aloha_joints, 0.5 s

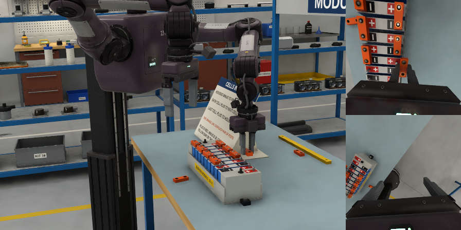R joints 152 54 -147 101 -84 31 121, 455 -381 365, 0 0 -100, 0 -100 0, 110. L joints 93 13 -110 87 -71 3 122, 471 18 129, 0 0 -100, 69 73 0, 19. Torso joints 859. Base. Camera 1059 -1394 638, -51 82 -24, 85 52 -3
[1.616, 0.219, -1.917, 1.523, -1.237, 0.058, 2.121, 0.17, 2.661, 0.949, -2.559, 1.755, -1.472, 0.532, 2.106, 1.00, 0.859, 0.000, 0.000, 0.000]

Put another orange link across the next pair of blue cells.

[1.597, 0.143, -1.910, 1.476, -1.240, 0.056, 2.162, 0.00, 2.658, 0.951, -2.558, 1.758, -1.468, 0.530, 2.110, 1.00, 0.860, 0.000, 0.000, 0.000]
